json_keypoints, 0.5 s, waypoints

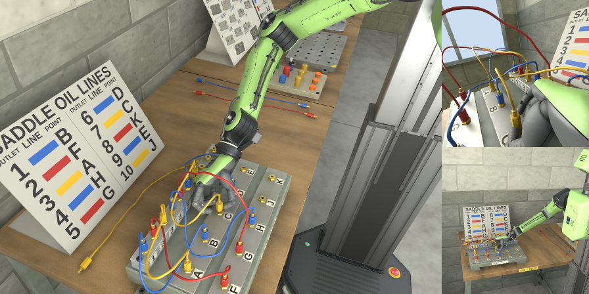R 415 -435 70, 53 42 -74, 68 -73 6, 13, tips 17 27 106, 17 66 107, 6 44 73, -10 40 66. Base. Camera 882 -265 706, -71 -26 -65, -36 93 3
{"arm": {"points": [352.0, -485.1, 158.9, 404.0, -422.6, 69.2, 426.2, -446.8, 71.2], "thumb": [16.9, 27.1, 106.2], "index": [17.4, 66.3, 107.1], "middle": [6.1, 43.7, 73.3], "ring": [-9.8, 40.4, 65.5]}, "base": [0.0, 0.0, 0.000]}

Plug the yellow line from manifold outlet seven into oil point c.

{"arm": {"points": [350.0, -478.0, 172.3, 402.0, -421.9, 78.3, 421.3, -450.3, 78.3], "thumb": [17.4, 26.4, 105.9], "index": [17.4, 67.2, 107.9], "middle": [6.1, 43.7, 74.7], "ring": [-9.8, 40.4, 66.0]}, "base": [-0.1, 0.0, 0.000]}
